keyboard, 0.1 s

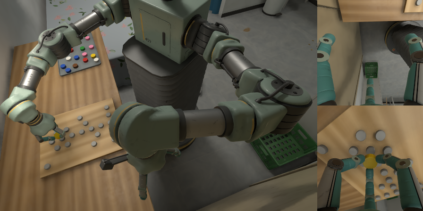R -486 716 301, 0 100 0, 64 0 76, 26, tips 0 -21 146, 18 11 146, -19 10 146. L -42 497 119, 0 100 0, -75 0 66, 142, tips 0 82 147, 71 -41 147, -71 -41 147. Base. Camera 1574, -3 85 53, 100 4 0

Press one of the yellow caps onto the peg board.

R> x15
